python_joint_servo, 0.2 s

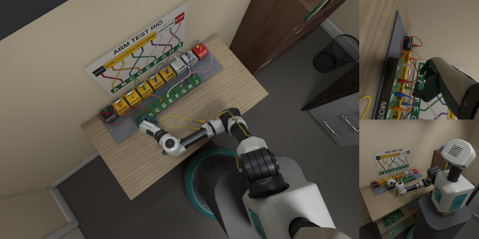R joints -15 35 109 -42 -73 24, 348 -539 109, -15 -87 -47, 95 -26 18, 11, tips 18 28 106, 17 66 107, 7 44 74, -10 40 66, -22 40 59. Torso joints 312. Base. Camera 265 -286 1096, -7 -18 -98, -95 31 1
arm.servo_j([-0.261, 0.614, 1.909, -0.724, -1.275, 0.424])
arm.gripper.move(0.011)
arm.move_thumb(0.018, 0.028, 0.106)
arm.move_index(0.017, 0.066, 0.107)
arm.move_middle(0.007, 0.044, 0.074)
arm.move_ring(-0.010, 0.040, 0.066)
arm.move_little(-0.022, 0.040, 0.059)
torso.move(0.312)
base.move(0.000, 0.000, 0.000)

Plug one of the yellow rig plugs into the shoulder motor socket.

arm.servo_j([-0.258, 0.610, 1.907, -0.728, -1.274, 0.423])
arm.gripper.move(0.012)
arm.move_index(0.017, 0.065, 0.107)
arm.move_middle(0.007, 0.044, 0.075)
arm.move_little(-0.021, 0.039, 0.060)
base.move(0.000, 0.000, 0.001)
